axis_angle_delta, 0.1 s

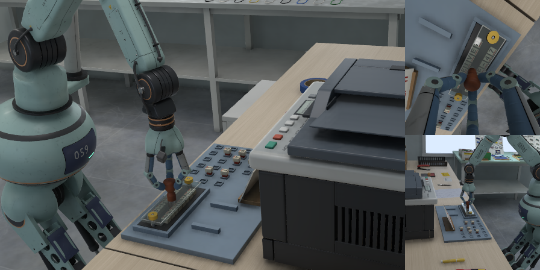R 424 -136 94, -1 0 -100, -100 7 1, 25, tips 0 -21 146, 17 10 145, -18 10 146. Base. Camera 1126 -1231 811, -44 80 -42, 89 44 -9

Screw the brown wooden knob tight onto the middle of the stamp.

position: 0.0 0.0 0.0; rotation: 0.00 0.00 1.00 1.5; gripper: 1.1; thumb: 0.0 0.5 -0.3; index: -0.5 -0.3 -0.3; middle: 0.6 -0.3 -0.2
base: 0.0 0.0 0.0
